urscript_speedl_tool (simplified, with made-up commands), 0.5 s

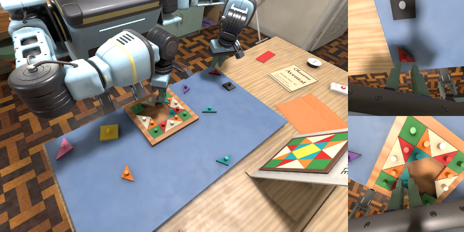R -21 490 488, 0 100 0, -17 0 -99, 11. L 213 496 705, -5 98 19, -97 0 -26, 22. Base. Camera 578, 3 78 63, 100 -4 0

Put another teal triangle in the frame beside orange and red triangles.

right: speedl(in_tool([-0.002, -0.003, 0.017, -0.01, 0.01, -0.06]), a=5)
right: rq_move(255)
left: speedl(in_tool([-0.001, -0.007, 0.008, -0.01, -0.01, -0.03]), a=5)
left: rq_move(205)
set_base([0.000, 0.000, 0.000])
